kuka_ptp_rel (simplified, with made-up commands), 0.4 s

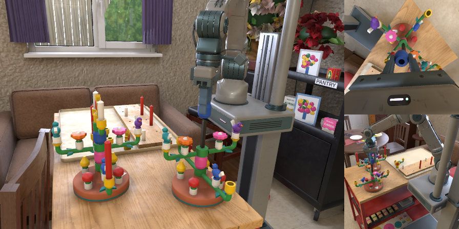R joints -55 28 -7 92 4 60 88, 403 408 271, 0 0 -100, 65 76 0, 35. Torso joints 589. Base. Camera 741 1062 493, -33 -89 -32, -94 33 4

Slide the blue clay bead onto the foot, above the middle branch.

PTP_REL {A1 -0.14, A2 1.45, A3 0.16, A4 -0.76, A5 0.10, A6 -0.66, A7 0.27}
GRIP(24.6)
